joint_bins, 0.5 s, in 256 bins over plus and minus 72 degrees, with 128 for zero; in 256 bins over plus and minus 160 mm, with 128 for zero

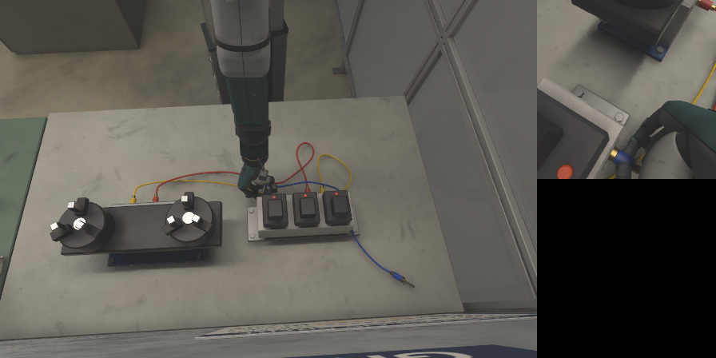R joints 18 72 112 -18 96, 469 -99 41, 43 49 -76, -19 -77 -61, 1, tips 18 35 106, 18 58 108, 7 45 63. Torso joints 890. Base. Camera 750 -184 844, -38 11 -92, 30 95 -1

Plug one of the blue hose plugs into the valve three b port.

128 128 129 127 128 23 126 108 137 125 147 138 128 128 128 128 128 128 128
